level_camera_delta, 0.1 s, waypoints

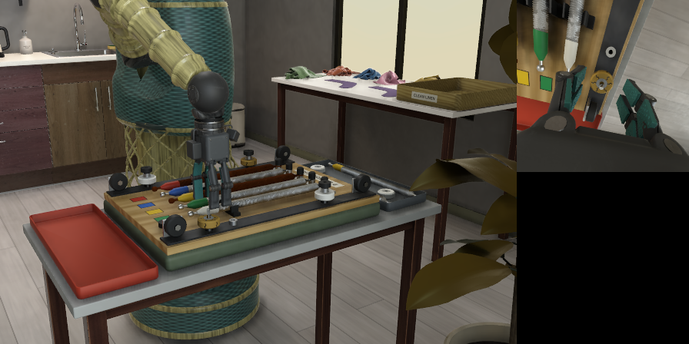R -106 413 1174, 0 100 1, 54 1 -84, 64. Base. Camera 556, 0 29 96, 100 1 0

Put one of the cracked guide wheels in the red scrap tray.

R492535494499501501500 B500500500
